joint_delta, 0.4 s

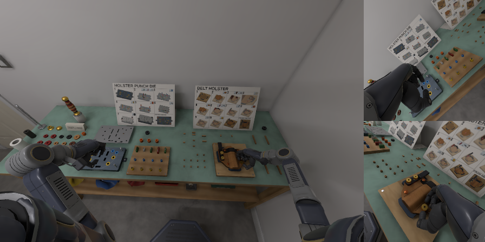R joints 70 35 -68 58 75 -66 -49, 465 -314 34, -19 31 -93, 89 45 -4, 14, tips 17 26 106, 17 68 108, 6 44 74, -10 40 71, -21 39 59. L joints 69 12 -22 118 36 -103 -40, 361 370 232, 0 0 -100, -98 18 0, 11, tips 18 -28 106, 18 -65 108, 6 -43 74, -10 -40 66, -22 -39 60. Torso joints 730. Base. Head 3 48. Camera 111 4 770, 67 3 -74, 5 -100 0

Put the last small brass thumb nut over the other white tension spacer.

R578458425619379568473500t500500500i500500500m500500500r500500496l500500500 L500499500500500500499501t500500500m500500500r500500499l500500500 B500500500 E501500
